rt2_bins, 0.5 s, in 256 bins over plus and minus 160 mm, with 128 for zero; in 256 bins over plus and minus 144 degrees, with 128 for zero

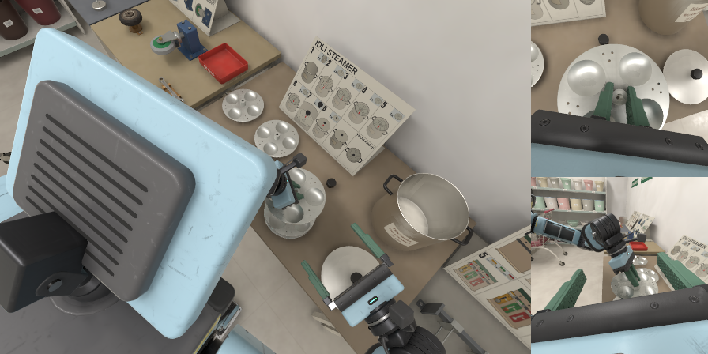R 353 -273 352, 39 92 -7, 89 -36 28, 110. L 485 -143 190, 43 -39 -82, -67 -75 0, 20. Base. Camera 207 -203 852, 36 22 -91, 55 -83 2

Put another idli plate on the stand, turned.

0 128 128 128 128 128 128 0 127 126 117 128 128 128 232 128 128 128
